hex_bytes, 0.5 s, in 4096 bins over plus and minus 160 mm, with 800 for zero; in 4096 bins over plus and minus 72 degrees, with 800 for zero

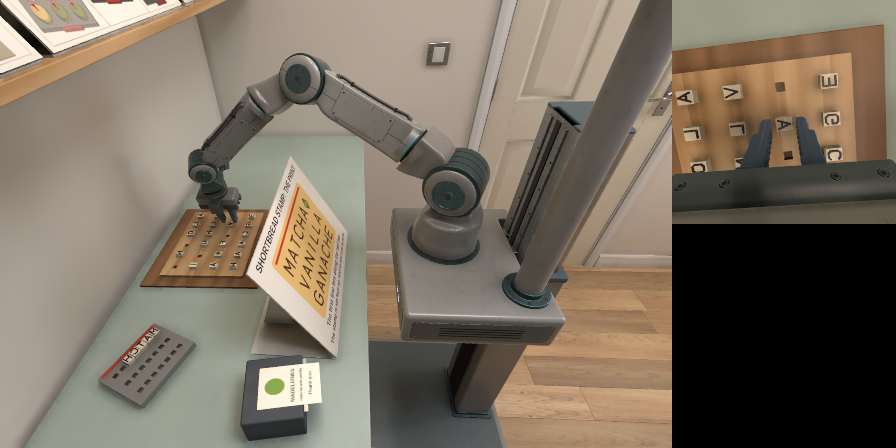R -347 657 836, 2 97 25, 100 0 -7, 26. Base. Camera 710, -2 64 77, 100 3 0

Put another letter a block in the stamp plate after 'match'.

81080284280C8087D1C40800800800
